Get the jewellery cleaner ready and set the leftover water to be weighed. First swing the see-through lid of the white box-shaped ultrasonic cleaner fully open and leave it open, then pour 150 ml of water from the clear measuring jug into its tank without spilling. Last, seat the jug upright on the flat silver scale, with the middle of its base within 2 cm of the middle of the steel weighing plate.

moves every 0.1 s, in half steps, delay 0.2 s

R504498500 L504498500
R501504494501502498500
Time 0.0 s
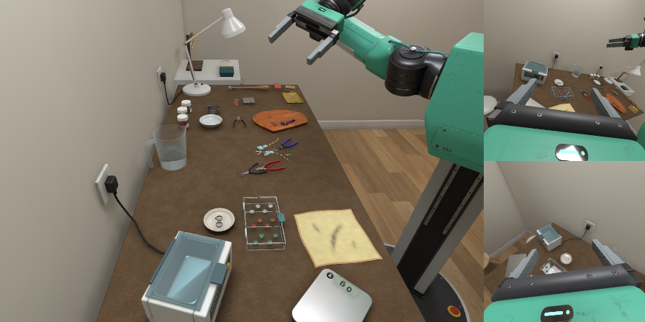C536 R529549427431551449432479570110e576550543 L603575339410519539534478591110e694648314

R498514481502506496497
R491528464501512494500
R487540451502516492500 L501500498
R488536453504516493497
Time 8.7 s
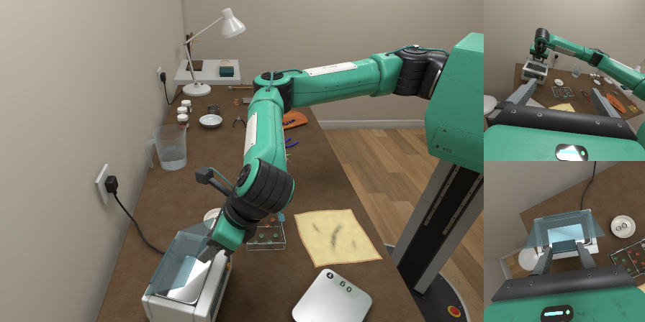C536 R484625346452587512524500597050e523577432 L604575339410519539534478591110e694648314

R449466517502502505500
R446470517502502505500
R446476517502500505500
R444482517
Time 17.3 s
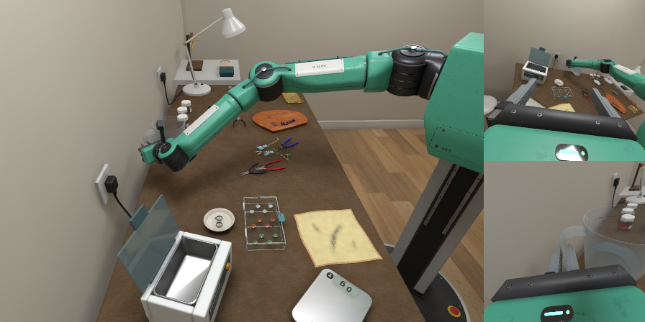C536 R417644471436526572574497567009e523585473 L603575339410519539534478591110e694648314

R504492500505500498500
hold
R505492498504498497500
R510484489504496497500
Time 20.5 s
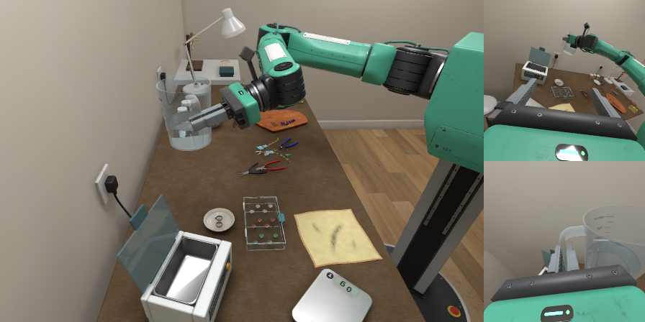C536 R478575381411528464463501593009e528561493 L603575339410519539534478591110e694648314

R559496456498464499500e503504508
R557504459496464498500e503504511
R554510460496464498500e503506508
R555518463496464495500e503508508
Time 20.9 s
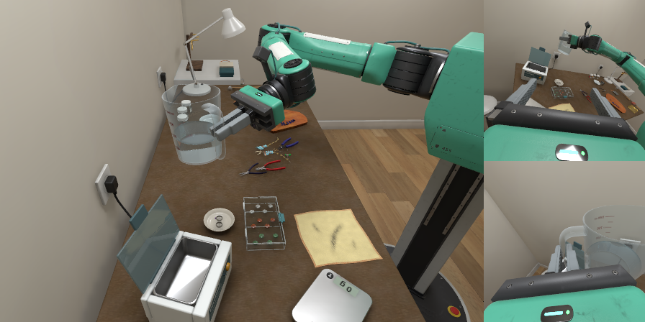C536 R490574370425529440439504579009e529561495 L603575339410519539534478591110e694648314

R554526465495466493500e501510503
R551534466493466492500e500508500
R549542466492468489500e497512496
R546550472493468487500e497516496
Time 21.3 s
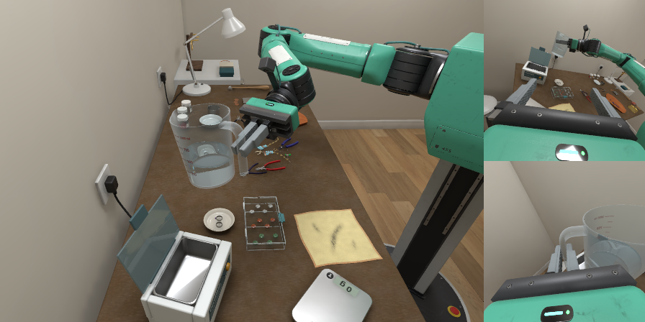C536 R501579361445528421421512560009e529563497 L603575339410519539534478591110e694648314

R543554473493468487500e496518495
R540554475494470486500e494518490
R537554476495470484500
R531554478497470485500
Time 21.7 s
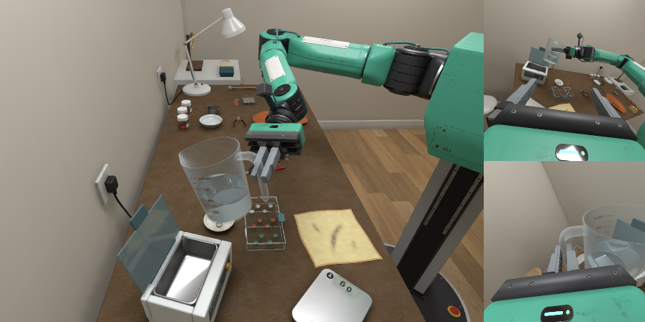C536 R511590354469527409411525537009e529566497 L603575339410519539534478591110e694648314

R527556478497470485500
R522550480497472483500
R514542482498476479500e483472449
R503528490499484475500e488482458
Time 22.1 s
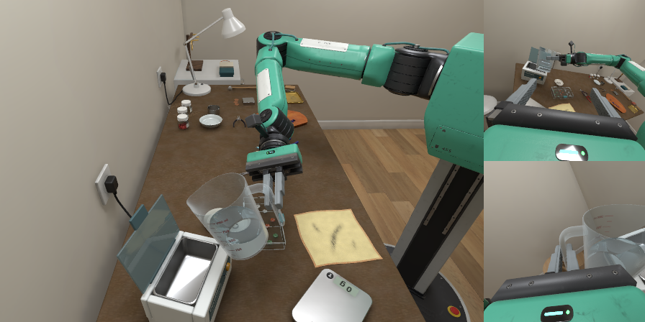C536 R518602349496526404409539515009e527566492 L603575339410519539534478591110e694648314

R496520498501492471500e491484469
R487502500499498470500e493486470
R487500500498500472500e495490479
R487500500498500477500e495496479
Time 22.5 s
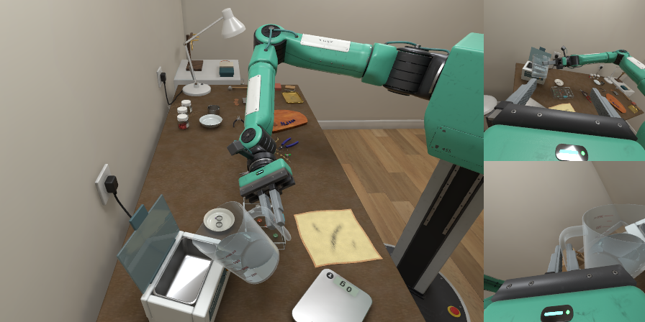C536 R519610346514524404419558502009e524560484 L603575339410519539534478591110e694648314

R488500501499502484500e496498482
R490500502498502490500e497500485
R495494502498502495500
R500494500498500499500
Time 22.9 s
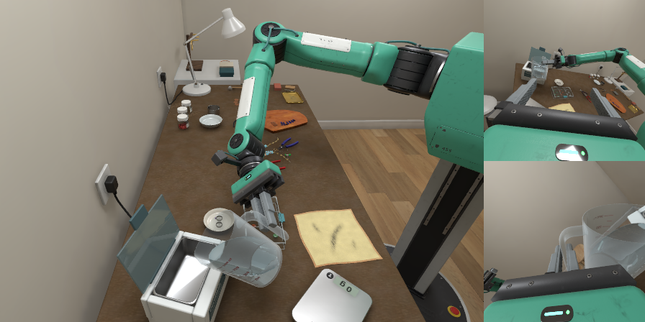C536 R515612346519520404432573502009e524558480 L603575339410519539534478591110e694648314

hold
hold
hold
hold
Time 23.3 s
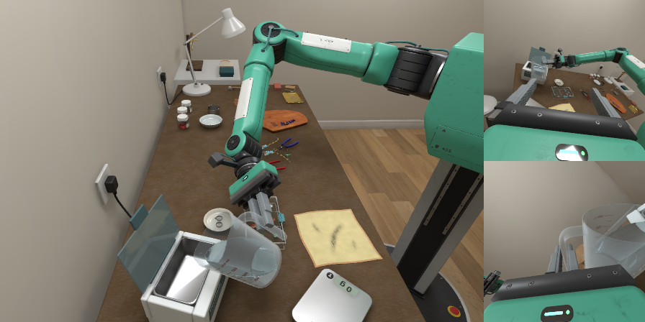C536 R514612346519519404434575501009e524558479 L603575339410519539534478591110e694648314

hold
hold
hold
hold
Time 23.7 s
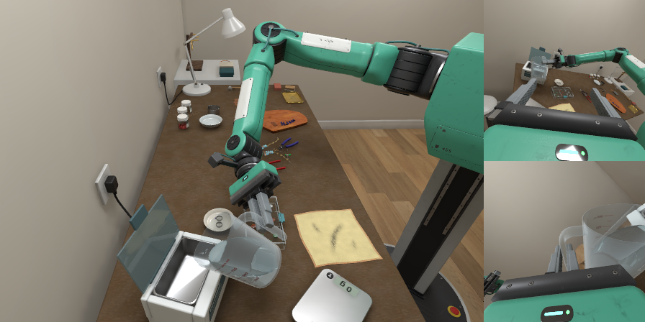C536 R514612346519519404434575501009e524558479 L603575339410519539534478591110e694648314

hold
hold
hold
hold
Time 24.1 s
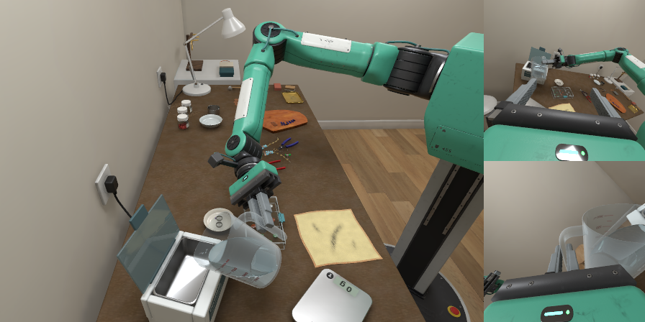C536 R514612346519519404434575501009e524558479 L603575339410519539534478591110e694648314

hold
R501494503499502497500
R497492501501502494500
R497492501501502494500
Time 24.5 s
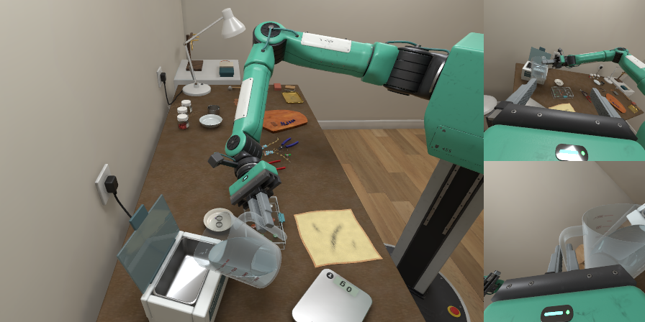C536 R514612346519519404434575501009e524558479 L603575339410519539534478591110e694648314

R497490501500502496500
R497492501501504494500
R497490501500502496500
R499492502499500497500
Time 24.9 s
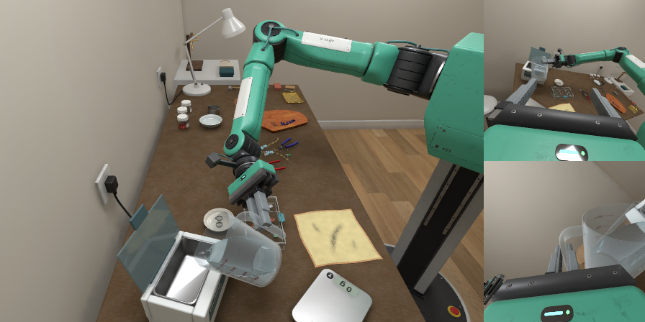C536 R513611346519519404438579503009e524557479 L603575339410519539534478591110e694648314

R500494500499500497500
R500494500
R502494501500502500500
R502492501500500500500
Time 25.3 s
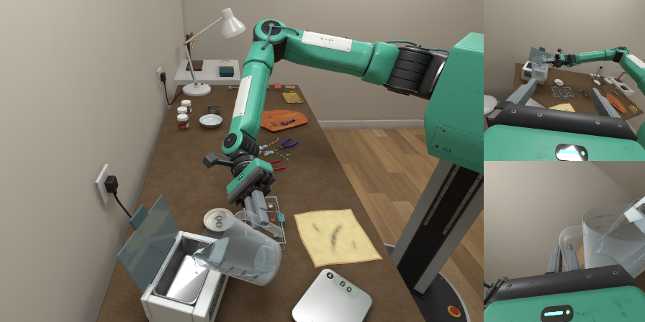C536 R512610346518518403442581504009e524556479 L603575339410519539534478591110e694648314

R502492501499500497500
R500492500
R500494500498500499500
R500494500498500499500
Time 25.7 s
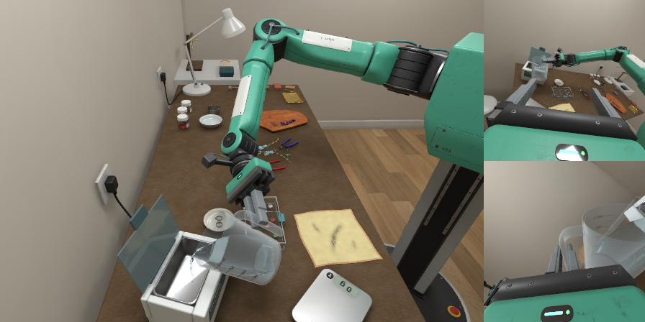C536 R512610346519518403443582505009e524556479 L603575339410519539534478591110e694648314

R502494501501500498500
R502492501501500498500
R502492501498500499500
R502496501498500499500
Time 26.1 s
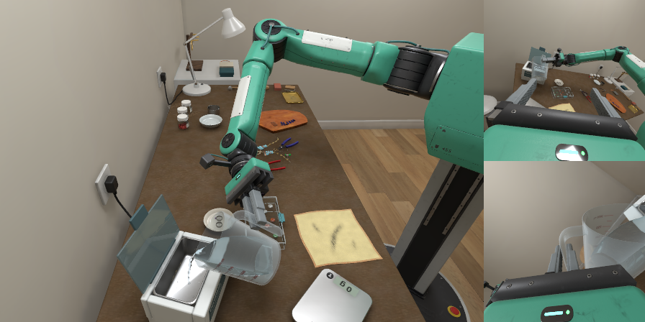C536 R511610346519518403444583505009e524556478 L603575339410519539534478591110e694648314

R501496503499500497500
R500494500
R500494500
R502494501500500500500
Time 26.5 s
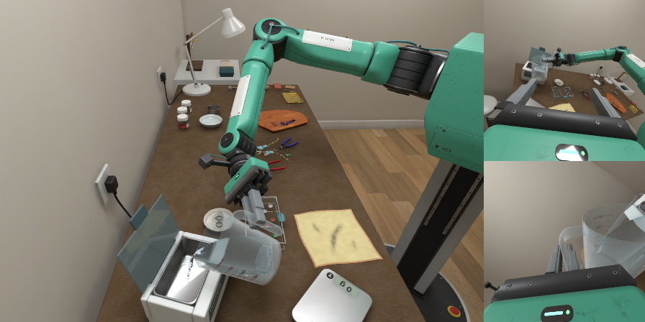C536 R510610346519517403447584505009e524555478 L603575339410519539534478591110e694648314

R501494503499500497500
R500494500
R500494500499500497500
hold
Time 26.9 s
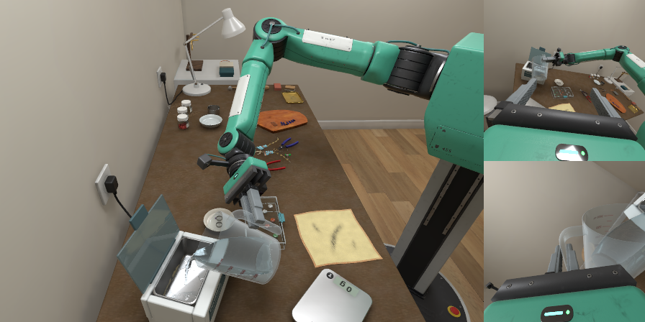C536 R510609346520517403448585505009e523555478 L603575339410519539534478591110e694648314

R502494501
R500494500500500500500
R500494500499500497500
R502494501499500497500
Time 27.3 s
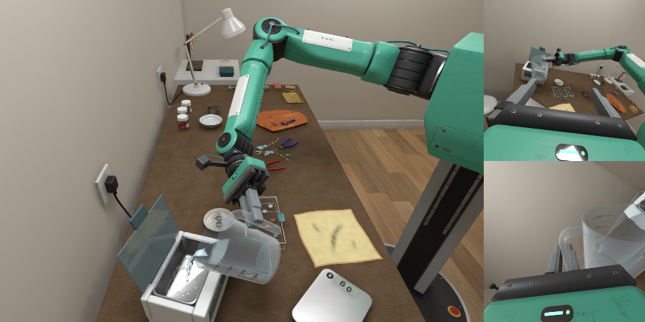C536 R509609346520517403449586505009e523555477 L603575339410519539534478591110e694648314

R502494501
R502494501500500500500
R502494501499500497500
R502494501
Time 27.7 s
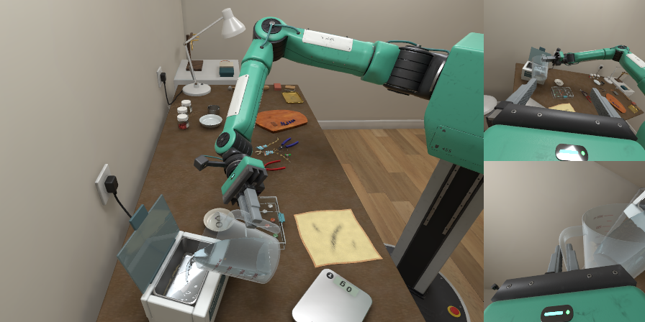C536 R509609346520517403451587505009e523555477 L603575339410519539534478591110e694648314

hold
hold
hold
hold
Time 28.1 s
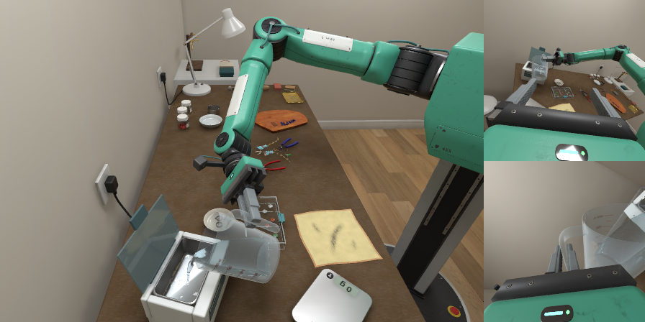C536 R508609346521516403452588505009e523554477 L603575339410519539534478591110e694648314

hold
hold
hold
hold
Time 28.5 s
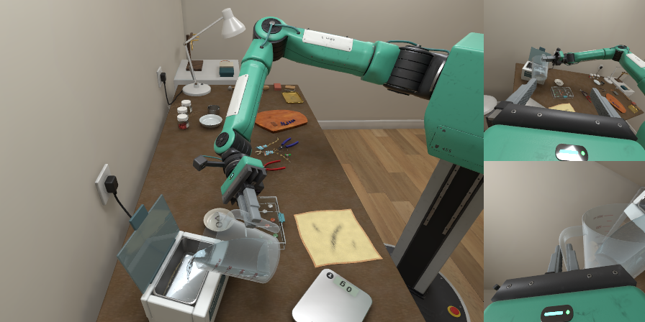C536 R508609346520516403452588505009e523554477 L603575339410519539534478591110e694648314

hold
hold
hold
hold
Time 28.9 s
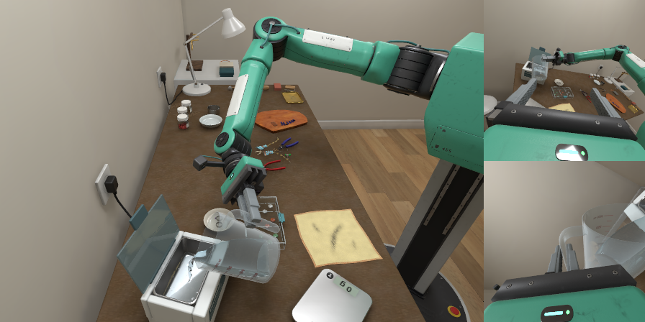C536 R508609346520516403452588505009e523554477 L603575339410519539534478591110e694648314

hold
hold
hold
hold
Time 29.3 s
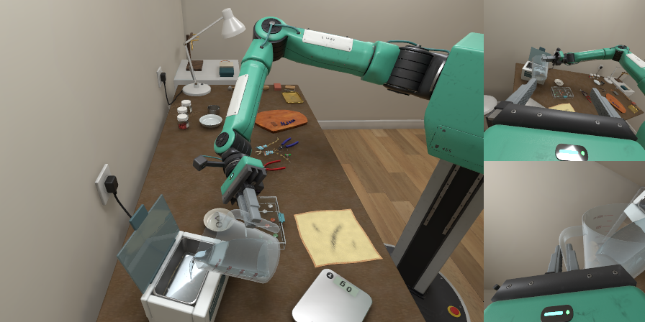C536 R508609346520516403452588505009e523554477 L603575339410519539534478591110e694648314

hold
hold
hold
R504496500499500502500
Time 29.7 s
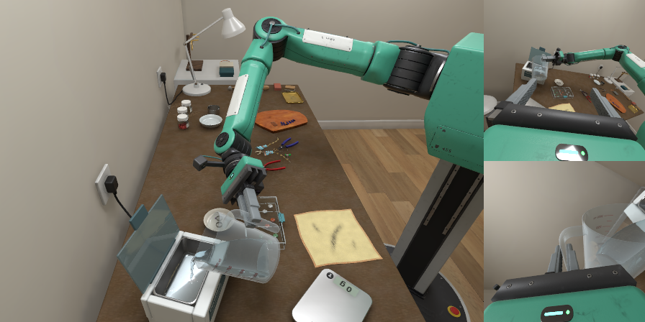C536 R508609346520516403452588505009e523554477 L603575339410519539534478591110e694648314

R509496500499500506500
R515496501501500512500
R521498502500500518500
R524498501499500524500
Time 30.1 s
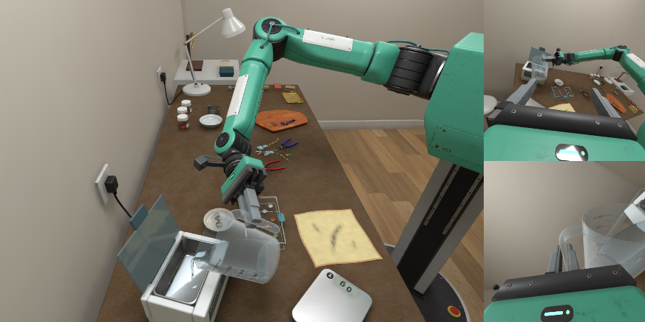C536 R509609346520516403451587504009e523555477 L603575339410519539534478591110e694648314

R529502501500500527500
R531504500500498531500
R533508501499498533500
R538508501499496533500
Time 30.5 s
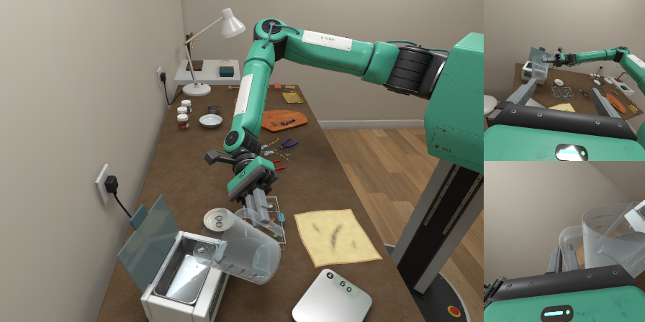C536 R513609346517520403437577505009e524556480 L603575339410519539534478591110e694648314

R546506503499492533500
R552502504499490533500
R558502505497486532500
R565500509497482532500
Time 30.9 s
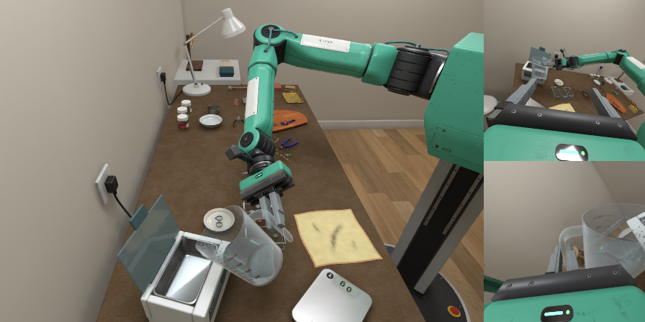C536 R521612346514523404419559503009e524561484 L603575339410519539534478591110e694648314

R565502509496480529500
R563502508494480529500
R566506507494478529500
R570510509493478528500
